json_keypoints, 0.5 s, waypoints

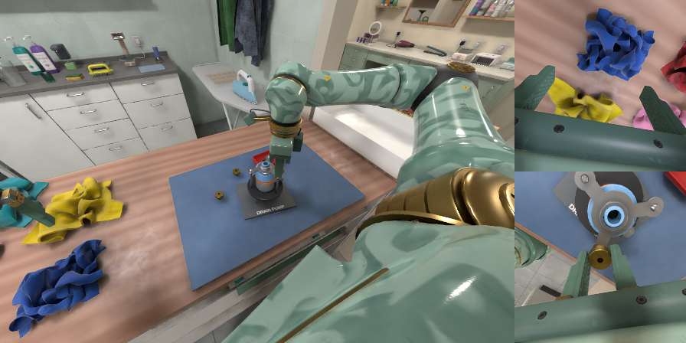R 351 -312 182, 0 0 -100, 63 -78 0, 27. L 525 222 207, 0 0 -100, 0 100 0, 110. Base. Head -40 46. Camera 131 -52 516, 54 -44 -72, -64 -77 0
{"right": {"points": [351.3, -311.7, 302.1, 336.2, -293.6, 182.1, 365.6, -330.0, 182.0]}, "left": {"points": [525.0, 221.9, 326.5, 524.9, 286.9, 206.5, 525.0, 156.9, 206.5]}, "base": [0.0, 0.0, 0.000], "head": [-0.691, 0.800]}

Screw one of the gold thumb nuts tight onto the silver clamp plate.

{"right": {"points": [351.0, -311.3, 300.7, 355.5, -302.8, 180.7, 347.0, -320.9, 180.7]}, "left": {"points": [525.2, 222.1, 326.3, 525.1, 287.1, 206.3, 525.2, 157.1, 206.3]}}
